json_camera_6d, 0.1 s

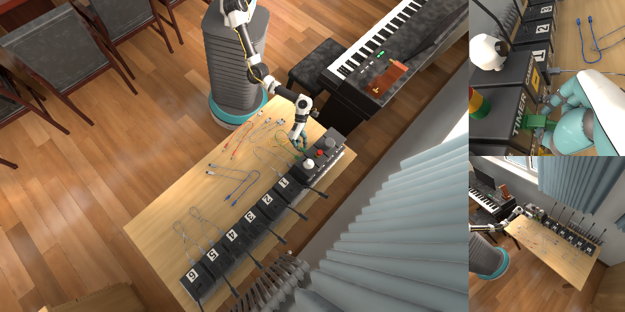R 351 -41 1152, 49 76 43, -83 56 -6, 7, tips 12 32 124, 15 62 125, 6 45 62, -10 43 56, -22 42 51. Base. Camera 1199, 0 -35 -94
{"arm": {"position": [0.351, -0.041, 1.152], "rotation": [0.286, 0.323, -0.902, -0.826, 0.560, -0.061], "gripper": 0.007, "thumb": [0.012, 0.032, 0.124], "index": [0.015, 0.062, 0.125], "middle": [0.006, 0.045, 0.062], "ring": [-0.010, 0.043, 0.056], "little": [-0.022, 0.042, 0.051]}, "base": [0.000, 0.000, 0.000]}

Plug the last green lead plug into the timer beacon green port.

{"arm": {"position": [0.347, -0.045, 1.147], "rotation": [0.285, 0.323, -0.902, -0.826, 0.561, -0.060], "gripper": 0.015, "thumb": [0.014, 0.025, 0.124], "index": [0.015, 0.069, 0.125], "middle": [0.006, 0.045, 0.064], "ring": [-0.010, 0.042, 0.058], "little": [-0.022, 0.041, 0.052]}, "base": [0.000, 0.000, 0.000]}
